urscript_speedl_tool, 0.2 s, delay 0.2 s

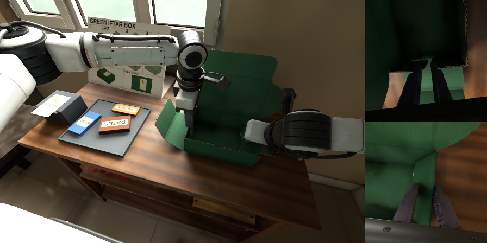R 231 417 312, 12 82 56, 96 6 -29, 31. L 27 405 383, 4 99 13, -28 14 -95, 19. Base. Head 17 47. Camera 482, 0 73 68, 100 0 0

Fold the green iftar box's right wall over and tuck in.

speedl(in_tool([-0.015, 0.025, 0.021, 0.00, -0.02, -0.02]), a=5) # right
rq_move(229) # right
speedl(in_tool([0.000, 0.000, 0.000, 0.00, 0.00, 0.00]), a=5) # left
rq_move(215) # left
set_base([0.000, 0.000, 0.00])
set_head([0.00, 0.00])
